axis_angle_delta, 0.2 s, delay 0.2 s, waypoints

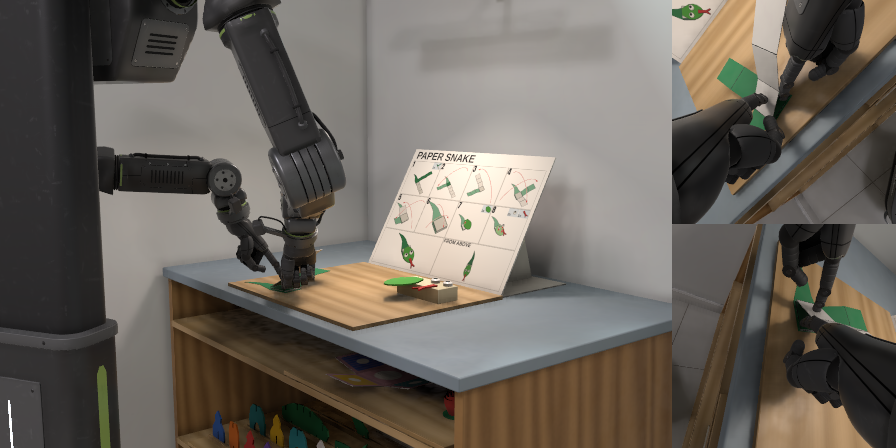R 391 -150 16, -17 -11 -98, 83 52 -20, 0, tips 22 70 73, 22 121 80, 5 34 54, -8 31 49, -20 31 46. L 415 -30 42, -28 19 -94, -77 55 34, 0, tips 22 -70 73, 22 -121 81, 4 -34 53, -8 -32 49, -20 -31 45. Base. Camera -969 -843 381, 90 40 -15, 40 -92 -1

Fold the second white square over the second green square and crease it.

right position: -2.3 -0.7 2.0; rotation: 0.55 0.83 0.01 0.2; gripper: 0.0; thumb: 0.0 0.0 0.0; index: 0.0 -0.1 0.1; middle: 0.0 0.0 0.0; ring: 0.0 0.0 0.0; little: 0.0 0.0 0.0
left position: -0.1 2.3 -0.7; rotation: 0.29 0.33 -0.90 7.3; thumb: 0.0 0.0 0.0; index: 0.0 -0.1 0.0; middle: 0.0 0.0 0.0; ring: 0.0 0.1 0.1; little: -0.1 0.0 0.0
base: 0.0 -0.1 0.0
